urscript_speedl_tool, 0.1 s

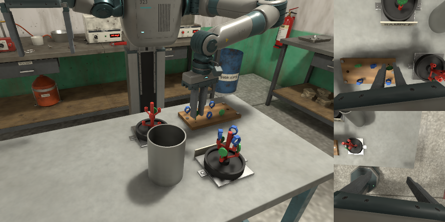R -356 182 655, 0 100 0, -95 0 -32, 128. L 122 419 697, 0 100 0, -84 0 -54, 24. Base. Camera 480, 1 51 86, 100 -2 0

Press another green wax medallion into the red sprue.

speedl(in_tool([0.000, 0.000, 0.000, 0.00, 0.00, 0.00]), a=5) # right
rq_move(0) # right
speedl(in_tool([-0.003, 0.182, -0.081, -0.01, 0.01, -0.45]), a=5) # left
rq_move(252) # left
set_base([0.000, 0.000, 0.00])
